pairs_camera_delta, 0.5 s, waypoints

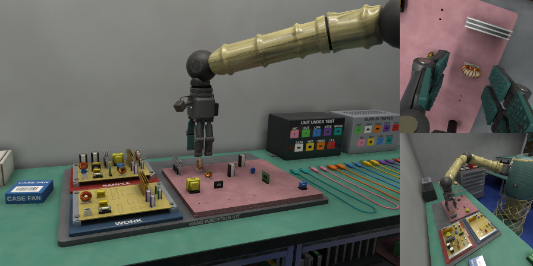R -2 41 945, -3 97 23, -35 -23 91, 55. Camera 359, 3 -97 -23

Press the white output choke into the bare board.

position x=+15 y=+12 z=+18 rotation rx=+0.1 ry=+0.0 rz=-0.2
